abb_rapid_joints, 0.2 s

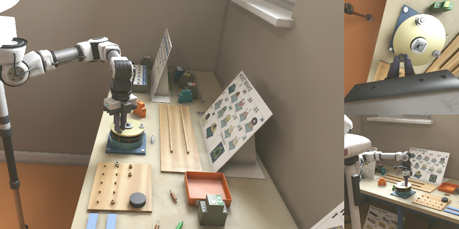R joints -37 98 82 114 80 94 -24, 655 -155 101, 0 0 -100, 81 59 0, 14. Torso joints 608. Base. Camera 692 -1167 684, 13 88 -45, 99 -9 11
MoveAbsJ [-37.3,97.7,81.9,114.0,79.7,94.2,-23.7], vmax, fine, tool0;
g_MoveTo 13.6;
Set_torso [608.1];
Set_base [0.0,0.0,0.0];

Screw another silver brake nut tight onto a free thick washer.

MoveAbsJ [-37.1,96.1,80.9,114.1,80.7,95.7,5.6], vmax, fine, tool0;
g_MoveTo 9.2;
Set_base [0.0,0.1,0.0];
